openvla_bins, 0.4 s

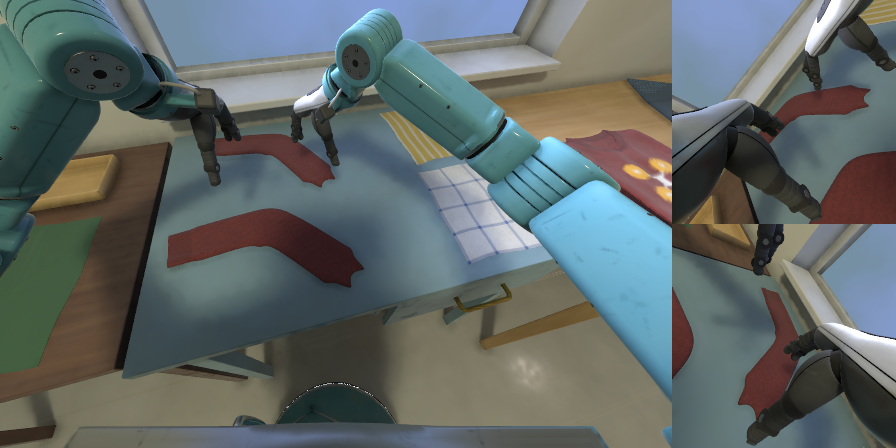R -45 -161 499, 0 58 81, -73 -56 40, 96, tips 15 -12 123, 21 105 124, 4 106 125. L -192 -120 408, 0 58 81, 0 81 -58, 96, tips 15 12 123, 21 -105 124, 4 -106 125. Base. Head 0 54. Camera 1209, 0 -58 -81

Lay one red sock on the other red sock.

126 127 144 128 130 127 182 128 140 128 128 115 128 128 114 128 109 110 158 128 128 128 181 128 116 128 128 141 128 128 142 128 128 128 128 128 128
